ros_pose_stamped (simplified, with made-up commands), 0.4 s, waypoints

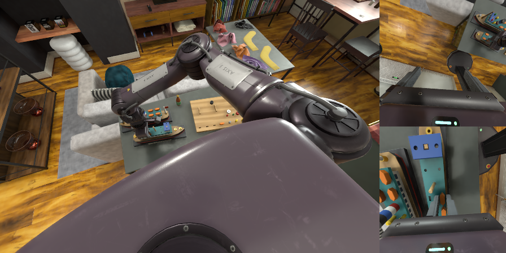R 447 29 103, -1 0 -100, -94 34 1, 18. L 348 385 499, 0 0 -100, 0 -100 0, 110. Base. Head -31 65. Camera 107 -29 745, 36 -23 -90, -52 -85 0
right_pose: {position: {x: 0.4468, y: 0.0290, z: 0.1032}, orientation: {x: 0.573, y: -0.820, z: -0.001, w: 0.003}}
right_gripper: {position: 0.0177}
left_pose: {position: {x: 0.3478, y: 0.3846, z: 0.4992}, orientation: {x: 1.000, y: 0.000, z: -0.001, w: 0.001}}
left_gripper: {position: 0.1100}
base: {forward: 0.0000, left: 0.0000, turn_left: 0.000}
head: {pan: -0.548, tilt: 1.127}

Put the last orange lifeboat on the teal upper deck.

right_pose: {position: {x: 0.4452, y: 0.0216, z: 0.1432}, orientation: {x: 0.573, y: -0.820, z: -0.001, w: 0.003}}
right_gripper: {position: 0.0237}
left_pose: {position: {x: 0.3480, y: 0.3846, z: 0.4991}, orientation: {x: 1.000, y: 0.000, z: 0.000, w: 0.000}}
base: {forward: -0.0001, left: -0.0001, turn_left: 0.000}
